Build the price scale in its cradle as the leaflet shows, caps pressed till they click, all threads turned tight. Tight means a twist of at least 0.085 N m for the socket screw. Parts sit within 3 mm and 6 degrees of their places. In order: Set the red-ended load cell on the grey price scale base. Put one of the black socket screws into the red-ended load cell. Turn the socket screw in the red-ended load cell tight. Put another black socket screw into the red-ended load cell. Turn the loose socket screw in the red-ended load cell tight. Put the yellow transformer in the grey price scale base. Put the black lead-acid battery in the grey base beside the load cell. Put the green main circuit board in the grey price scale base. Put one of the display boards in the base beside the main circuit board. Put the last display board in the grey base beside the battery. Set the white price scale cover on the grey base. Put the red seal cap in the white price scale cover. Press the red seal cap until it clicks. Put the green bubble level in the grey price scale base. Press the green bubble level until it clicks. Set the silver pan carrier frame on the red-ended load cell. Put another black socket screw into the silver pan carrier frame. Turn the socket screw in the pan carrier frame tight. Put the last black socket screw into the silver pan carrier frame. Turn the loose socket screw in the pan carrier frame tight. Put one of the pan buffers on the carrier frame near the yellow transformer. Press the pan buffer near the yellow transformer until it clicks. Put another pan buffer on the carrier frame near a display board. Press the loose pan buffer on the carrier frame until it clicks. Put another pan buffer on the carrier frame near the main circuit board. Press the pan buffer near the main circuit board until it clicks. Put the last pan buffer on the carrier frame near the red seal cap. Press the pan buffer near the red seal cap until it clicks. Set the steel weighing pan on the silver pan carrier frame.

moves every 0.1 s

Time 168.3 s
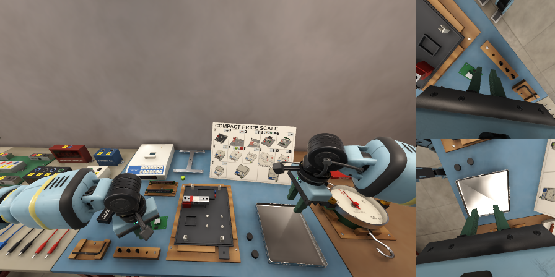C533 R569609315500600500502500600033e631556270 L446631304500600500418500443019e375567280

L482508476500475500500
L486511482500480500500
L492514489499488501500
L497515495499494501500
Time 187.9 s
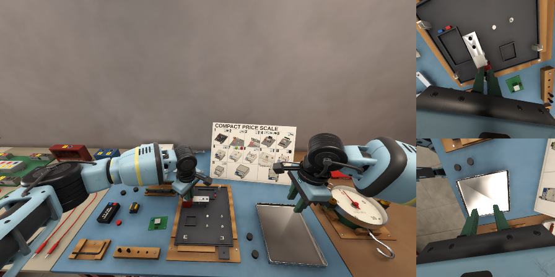C533 R569608315500600500502500600033e631556270 L479633339500600500443500418009e412570303

L501500501500461500500e501501500
L501500502500450500500
L500499503500448501500
L499500503500448501500
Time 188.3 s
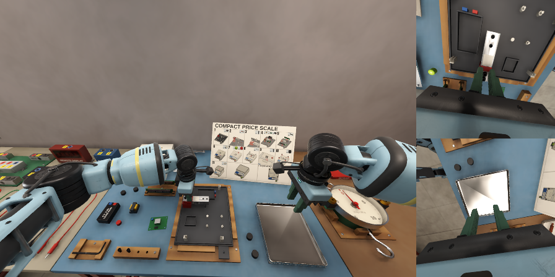C533 R569608315500600500502500600033e631556270 L479633340500600500505500400013e412572303

L499500502500450500500e500504499
L500501501500463500500
L500500501500483500493
L500500499500513500500
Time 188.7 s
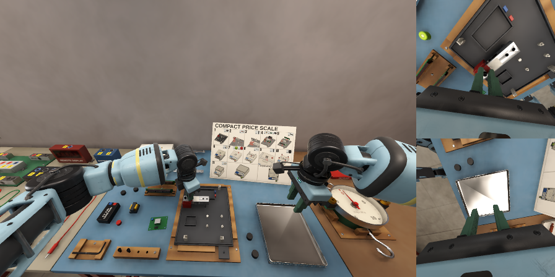C533 R569608315500600500502500600033e631556270 L479633341500600500555500416009e412573303

L501500498500538500500
L500500498500550500500
L500500498500552500497
L500500498500553500500e498492502
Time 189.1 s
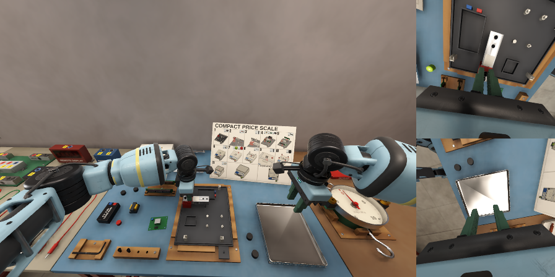C533 R569608315500600500502500600033e631556270 L479633340500600500492500400009e412572303

L499500498500550500500
L499500498500536500500
L499500499500517500505
L500500500500488500500
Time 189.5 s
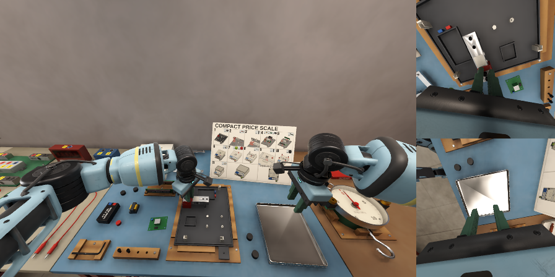C533 R569608315500600500502500600033e631556270 L479633339500600500443500418014e411570303

L501500502500462500500
L501500502500450500500e502503499
L501500502500447500500
L500499503500447500500
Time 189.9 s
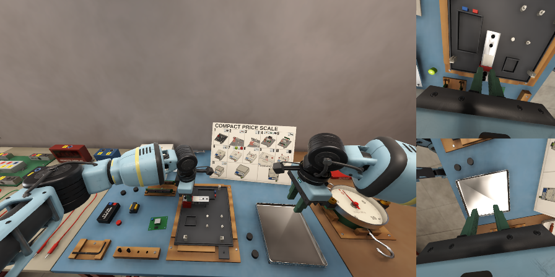C533 R569608315500600500502500600033e631556270 L479633340500600501505501400014e412571303

L499501502499450500500
L499500502500465500500
L500500501500483500493
L501500499500513500500e500495502
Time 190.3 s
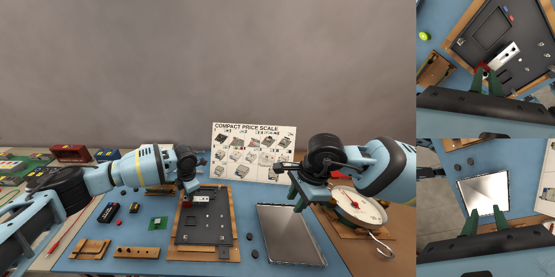C533 R569609315500600500502500600033e631556270 L479633341500600500555500416010e412574303

L501500498500539500500
L500500498500550500500
L500500498500552500500
L500500498500552500497
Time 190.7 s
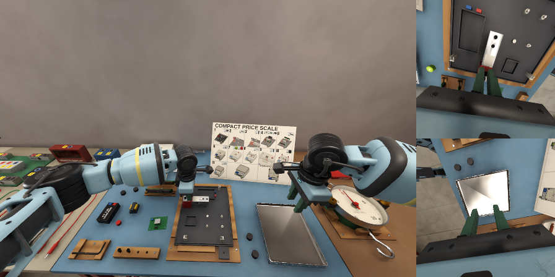C533 R569608315500600500502500600033e631556270 L479633340500600500491500400008e412571303

L499501498500549499500e498493501
L499500498500536499500
L499500499500517500506
L500500500500486501500
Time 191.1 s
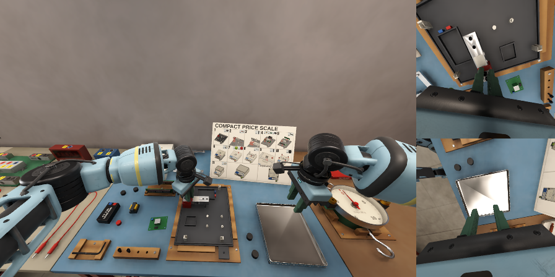C533 R569608315500600500502500600033e631556270 L479633339500600500443500418014e411569303

L501500502500458500500
L501500503500446500500
L500501503500444500500e502505499
L500500503500443501500
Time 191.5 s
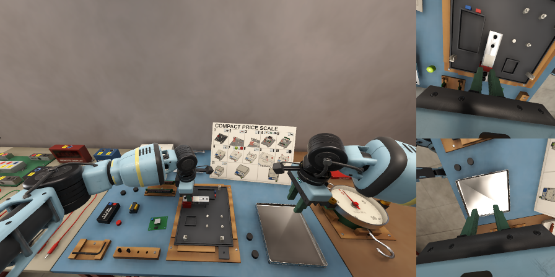C533 R569608315500600500502500600033e631556270 L479633340500600500511500401014e412572303

L499500502500447500500
L500500500500467500500
L500500500500488500500
hold
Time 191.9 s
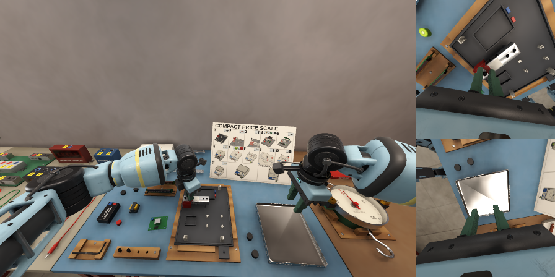C533 R569609315500600500502500600033e631556270 L479633341500600501558500419014e412574303

hold
L500500500500506500493
L500500500500514500500
L500500499500528500500
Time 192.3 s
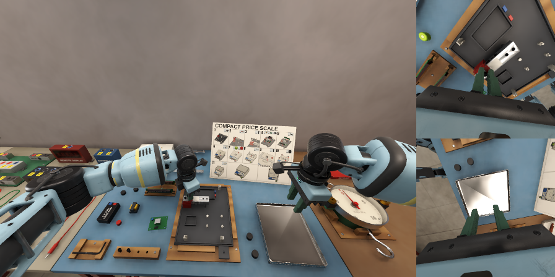C533 R569609315500600500502500600033e631556270 L479633341500600500550500413009e412574303

L500500498500540500500e499493502
L500500498500546500497
L500500498500547500500
L500500498500548500500
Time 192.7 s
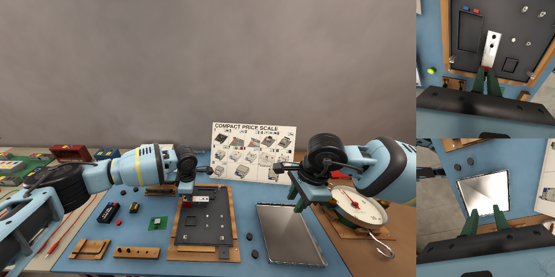C533 R569608315500600500502500600033e631556270 L479633340500600500488500401008e412571303

L499500498500546500500
L499500498500533500500e498494501
L499500499500516500506
L500500500500487500500
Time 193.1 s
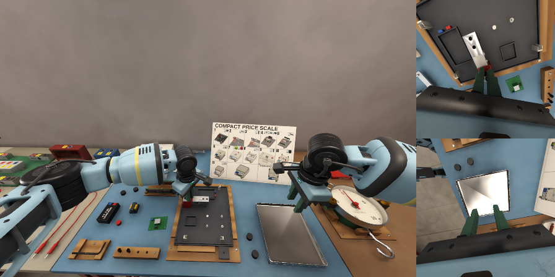C533 R569608315500600500502500600033e631556270 L479633339500600500443500418011e411569303

L501501501500462500500
L501500503500450500500
L500500503499447500500e502504499
L500500503500447500500
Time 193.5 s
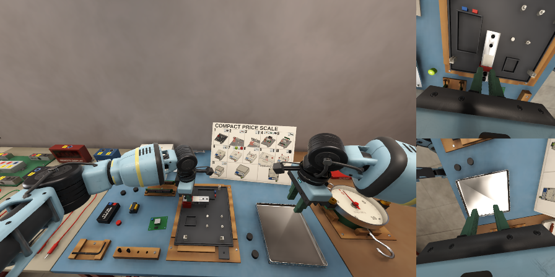C533 R569608315500600500502500600033e631556270 L479633340500600500495500400014e412572303

L500500502500450500500
L500501501500464500500
L500500501500483500492
L500499499500512500500
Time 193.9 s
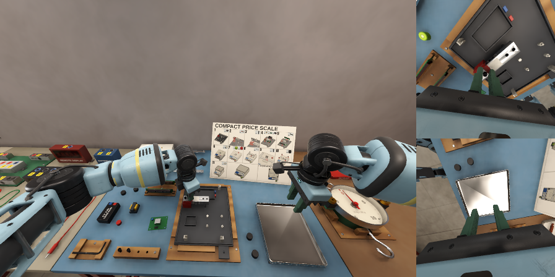C533 R569609315500600500502500600033e631556270 L479633341500600501554500416014e412574303

L500500498500539500500e500493502
L500500498500551500500
L500500498500552500500
L499500498500552500500
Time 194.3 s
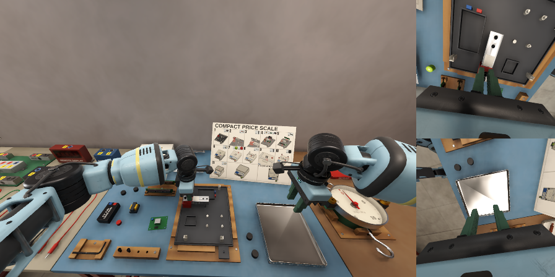C533 R569609315500600500502500600033e631556270 L479633340500600500492500400008e412571303

L499500498500550500500
L499500498500536500500
L499500499500517500505e499495501
L500500500500487500500
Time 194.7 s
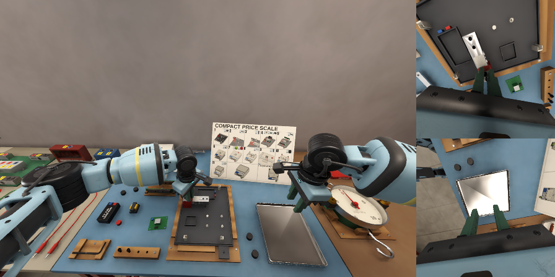C533 R569609315500600500502500600033e631556270 L479633339500600500443500417008e412570303

L501500502500462500500
L501500502500450500500
L500500502500448500500
L500500503500448501500e501503500
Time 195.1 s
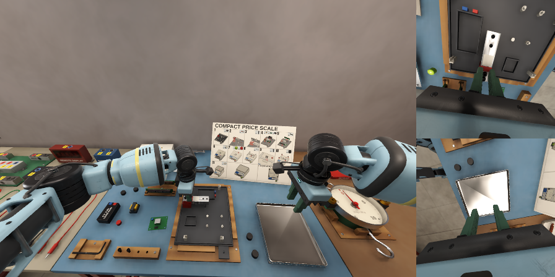C533 R569609315500600500502500600033e631556270 L479633340500600500505500400013e412572303

L499500502500450501500
L500499501500464500500
L500500501500483499493
L500500500500512500500
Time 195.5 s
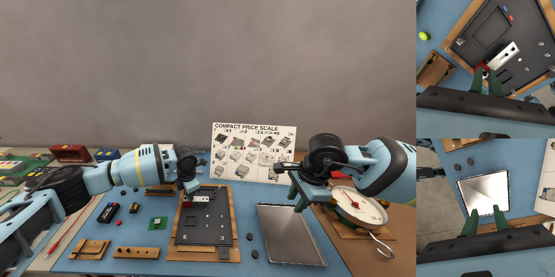C533 R569608315500600500502500600033e631556270 L479633341500600500554500416011e412573303

L501500498500538500500
L501500498500550500500e500492502
L500500497500553500500
L500500497500553500497
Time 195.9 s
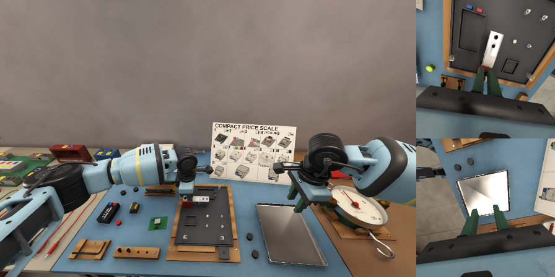C533 R569608315500600500502500600033e631556270 L479633340500600500492500400009e412571303

L499500498500550500500
L499500498500536499500
L500500499500517500505
L500500500500487500500
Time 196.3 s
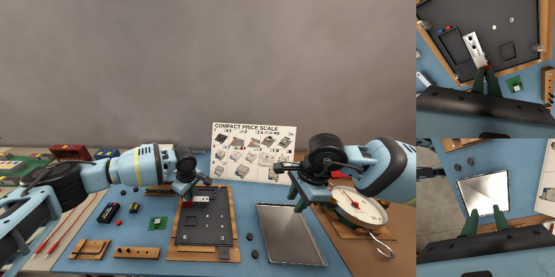C533 R569608315500600500502500600033e631556270 L479633339500600500443500418013e411570303

L501500501500462500500e501501500
L500500502500450500500
L500499503500447500500
L500501503499447500500
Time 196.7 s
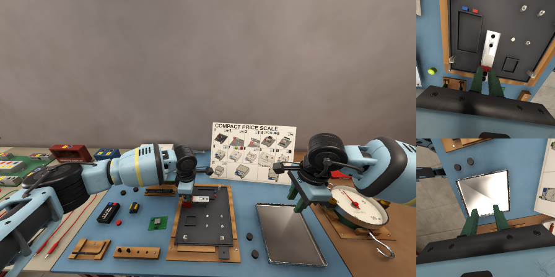C533 R569608315500600500502500600033e631556270 L479633340500600501506501400014e412572303

L500500503499451501500e502503500
L500500501500464501500
L500500500500482500493
L500500499500513499500
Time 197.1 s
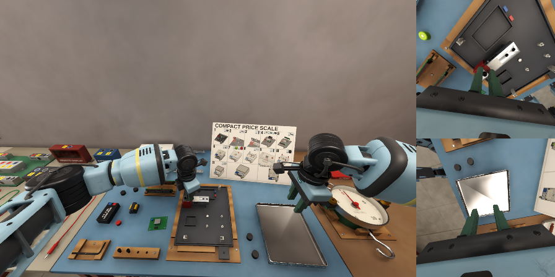C533 R569608315500600500502500600033e631556270 L479633340500600500554500416014e412573303

L500500498500539500500
L500500498500550500500
L500500498500552500497e499492501
L500500498500552500500
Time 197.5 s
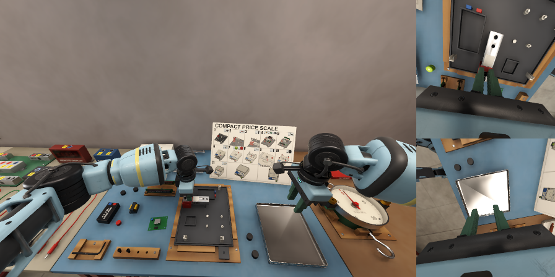C533 R569608315500600500502500600033e631556270 L479633340500600500502500400009e412571303

L499500498500550500500
L499500498500537500500
L500500499500518500505
L500500500500487500500
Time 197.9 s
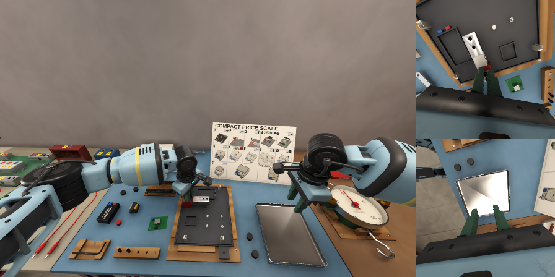C533 R569609315500600500502500600033e631556270 L479633339500600500442500418014e412570303

L501500502500461500500e500502500
L500500502500449500500
L500500502500448500500
L500500502500448500500
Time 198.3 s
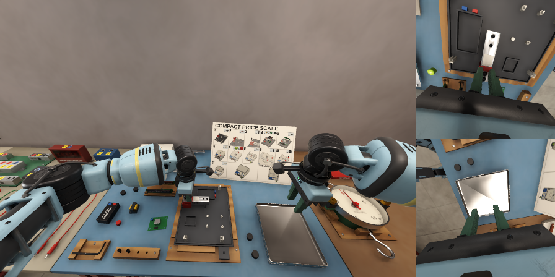C533 R569608315500600500502500600033e631556270 L479633340500600500505500400014e412572303

L500500503500450501500e502503499
L500500502500463500500
L500500501500482500493
L500501499499512500500
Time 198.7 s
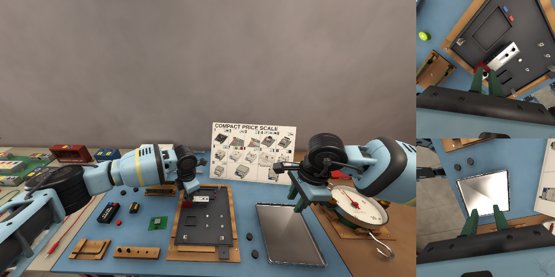C533 R569608315500600500502500600033e631556270 L479633341500600500555500416014e412573303

L501500498500539500500
L500499498500550500500
L500499498500553500500e498492501
L500499498500552499497
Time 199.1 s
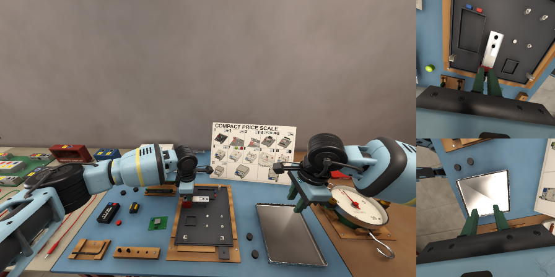C533 R569608315500600500502500600033e631556270 L479633340500600500492500400009e412571303

L499499498500550499500
L499499498500536500500
L499499499501517500505
L500499500500486500500
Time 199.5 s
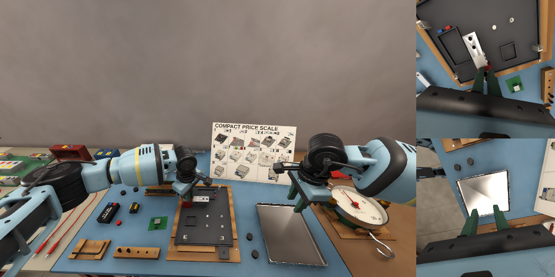C533 R569608315500600500502500600033e631556270 L479633339500600500443500418009e411570303

L501499502500458500500e502501500
L501501502500445501500
L500500503500443501500
L500501502499443500500
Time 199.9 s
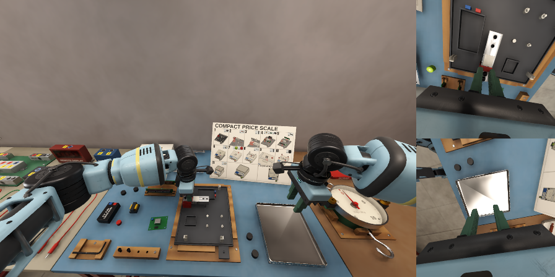C533 R569609315500600500502500600033e631556270 L479633340500600500511500401014e412572303

L499500502500447500500e500504499
L499500501500466500500
hold
L500501500500498500500
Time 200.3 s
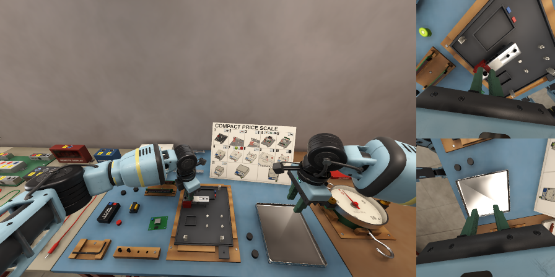C533 R569609315500600500502500600033e631556270 L479633341500600500558500419014e412573303

hold
hold
L501499500500506500493
L501499499500514500500
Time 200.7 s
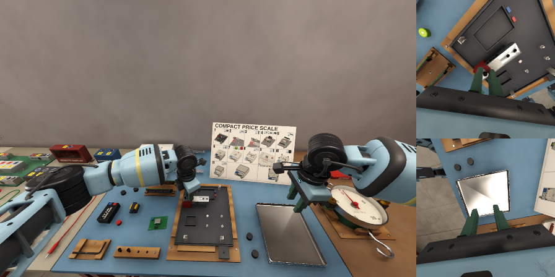C533 R569609315500600500502500600033e631556270 L479633341500600500556500417010e412573303

L501500499500528500500
L501500498500540500500
L500500498500546500497
L500500498500547499500e498493502
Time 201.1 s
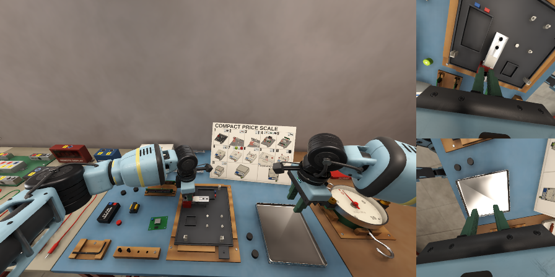C533 R569609315500600500502500600033e631556270 L479633340500600500505500400009e412572303

L500500498500548499500
L499500498500545500500
L499500498500533500500
L499500499500517500506
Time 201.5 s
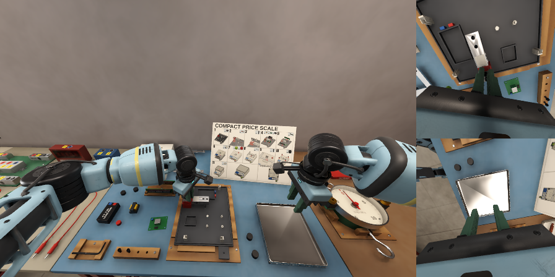C533 R569608315500600500502500600033e631556270 L479633339500600500446500416008e411570303

L500500500500487500500
L501500502500461501500
L501500503500450501500e503503500
L500500503500448500500
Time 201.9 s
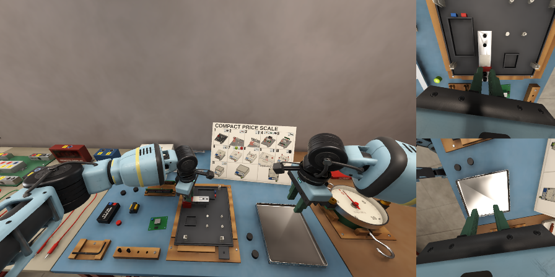C533 R569608315500600500502500600033e631556270 L479633340500600500485500401014e412571303

L500500502500448500500
L499501502500451500500
L500500502500464500500e500502500
L500500501500483500492
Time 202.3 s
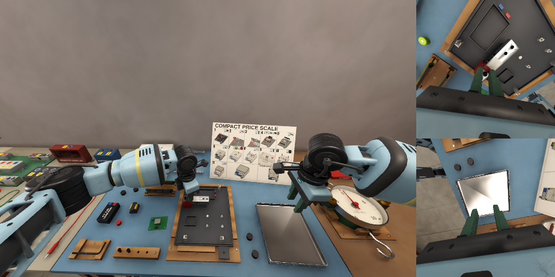C533 R569608315500600500502500600033e631556270 L479633341500600500551500414014e412573303

L500500499500512500500
L500500498500538500500
L500500498500550500500
L500500497500553500500e500493501
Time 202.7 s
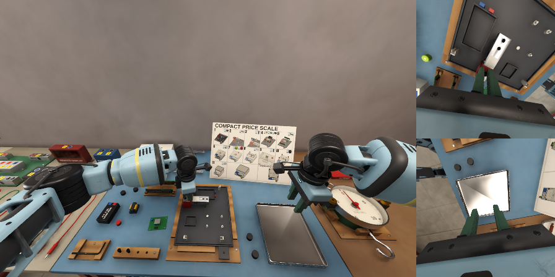C533 R569608315500600500502500600033e631556270 L479633340500600500521500402008e412572303

L500500497500553500500
L499500498500549500500
L499500498500536500500
L499500499500517500506
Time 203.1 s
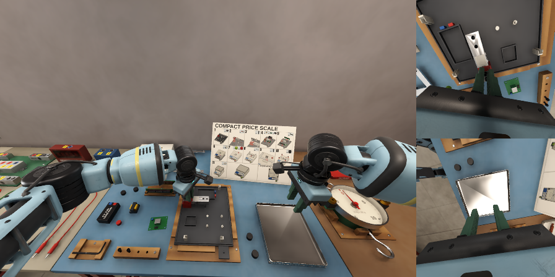C533 R569609315500600500502500600033e631556270 L479633339500600501446500416008e412570303

L500500500500488500500
L501500501500461500500e501501500
L501501502499450500500
L500500503499447500500
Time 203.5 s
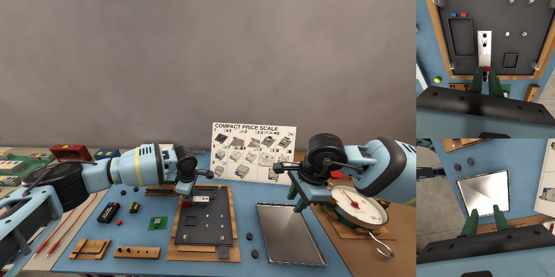C533 R569608315500600500502500600033e631556270 L479633340500600500485500401014e412571303

L500500503500448500500
L500499502500451501500
L500500501500463500500e501501500
L500500501500482500492
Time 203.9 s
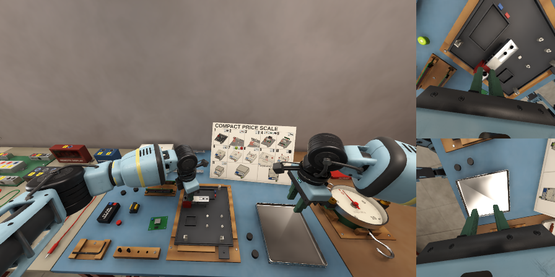C533 R569608315500600500502500600033e631556270 L479633341500600500551500414014e412573303

L500500500500513500500
L501501498500539500500
L500501498500551500500
L500501497500552500500
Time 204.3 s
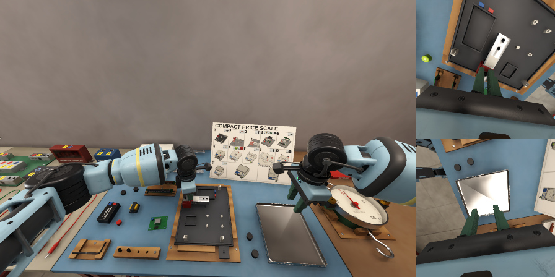C533 R569609315500600500502500600033e631556270 L479633340500600500511500401008e412572303

L499501497500552500500e498494501
L499501498500550499500
L499501498500536499500
L499501499500517500506
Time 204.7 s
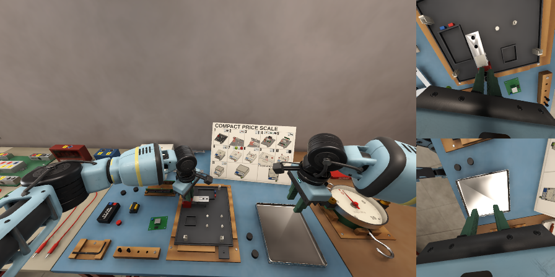C533 R569609315500600500502500600033e631556270 L479633340501600500446501416008e411570303

L500501500500487501500
L501500501500461500500e502502500
L501499503500450500500
L500499503500447500500
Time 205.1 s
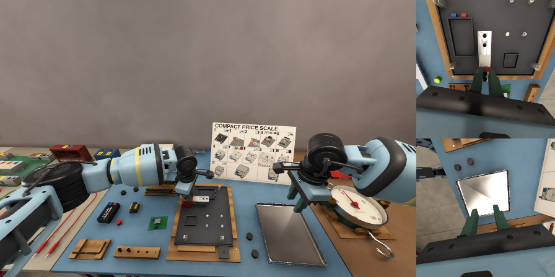C533 R569608315500600500502500600033e631556270 L479633340500600501486501401014e412571303

L500501502499448500500
L500500502499450500500e501504500
L500500502500464500500
L500500501500483500493
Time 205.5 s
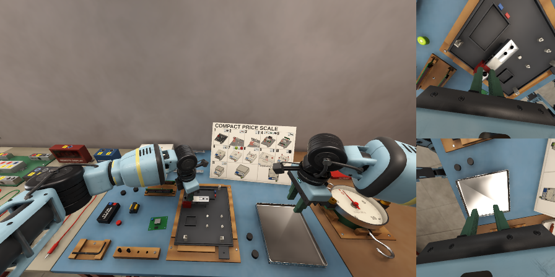C533 R569609315500600500502500600033e631556270 L479633341500600500551500414014e412573303

L500500499500512500500
L500500498500538500500
L500500497500551500500
L500500497500553500497e499493502
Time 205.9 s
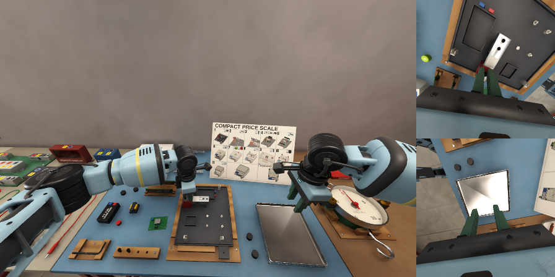C533 R569608315500600500502500600033e631556270 L479633340500600500511500401008e412572303

L499500497500552500500
L499500498500550500500
L499500498500536500500
L499500499500517500506
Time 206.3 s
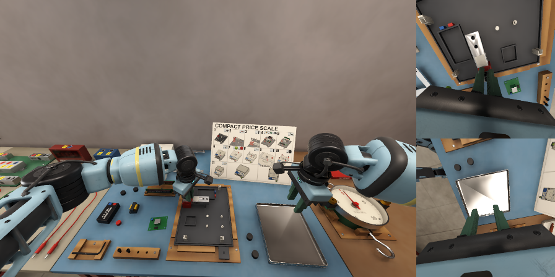C533 R569608315500600500502500600033e631556270 L479633339500600500446500416008e412570303

L500500500500488500500
L501500502500462500500e501501499
L501500502500450500500
L500500502500448500500
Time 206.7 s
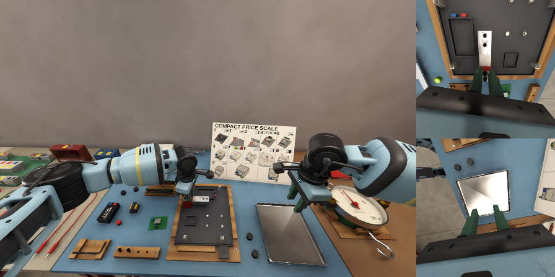C533 R569608315500600500502500600033e631556270 L479633340500600501485501401014e412571303

L500502502499447500500
L500500503500450500500e501503500
L500500502500464500500
L499499501500483500493
